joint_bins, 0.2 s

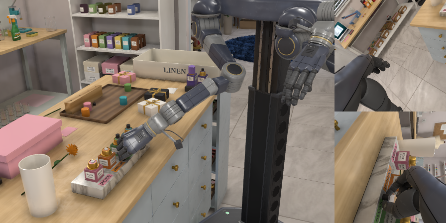R joints -61 62 88 58 -111 -35 2, 630 -84 55, 16 -67 -73, 98 21 2, 3, tips 15 34 125, 15 61 126, 6 44 74, -10 40 66, -21 39 60. L joints 93 79 -43 113 87 -102 13, 356 401 349, 0 0 -100, -100 0 0, 96, tips 15 12 123, 21 -106 124, 4 -106 125, -13 -107 122, -28 -104 102. Torso joints 692. Base. Camera 1259 902 737, -59 -70 -40, -75 66 -3

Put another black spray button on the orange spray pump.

128 128 128 128 128 128 128 0 128 131 127 129 125 127 128 128 125 128 128 126 128 128 127 128 128 128 128 128 128 128 255 128 128 128 128 128 128 128 128 128 128 128 128 128 128 128 128 128 128 128
